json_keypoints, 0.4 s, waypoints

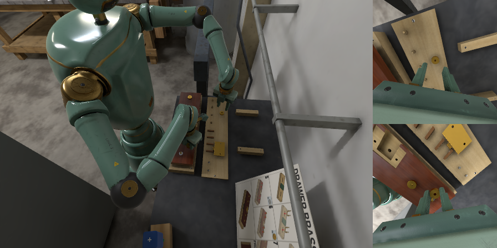R 371 -202 121, 1 0 -100, 84 -54 1, 24. L 516 71 79, -1 0 -100, 88 -47 -1, 38. Base. Camera 451 -567 811, -13 56 -82, 99 14 -6
{"right": {"points": [369.7, -202.4, 240.8, 352.3, -190.5, 120.7, 389.3, -214.0, 121.0]}, "left": {"points": [517.1, 70.8, 199.3, 542.1, 56.9, 79.2, 490.6, 84.3, 79.5]}, "base": [0.0, 0.0, 0.000]}

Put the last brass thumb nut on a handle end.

{"right": {"points": [333.9, -237.7, 237.7, 317.7, -236.5, 117.7, 349.8, -240.0, 117.7]}, "left": {"points": [516.1, 71.0, 199.0, 541.9, 57.1, 79.0, 490.4, 84.7, 79.0]}, "base": [0.4, 0.2, 0.000]}
